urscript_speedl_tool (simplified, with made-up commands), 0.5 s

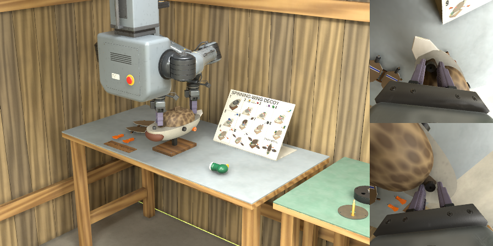R -141 963 2722, -1 100 -1, 20 -1 -98, 31. L 35 962 2907, 0 100 0, 21 0 -98, 31. Base. Camera 1941, 0 34 94, 100 1 0

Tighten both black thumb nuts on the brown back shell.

right: speedl(in_tool([0.001, 0.003, 0.000, 0.00, 0.00, -0.60]), a=5)
right: rq_move(170)
left: speedl(in_tool([0.000, 0.000, 0.000, 0.00, 0.00, 0.00]), a=5)
left: rq_move(170)
set_base([0.000, 0.000, 0.000])
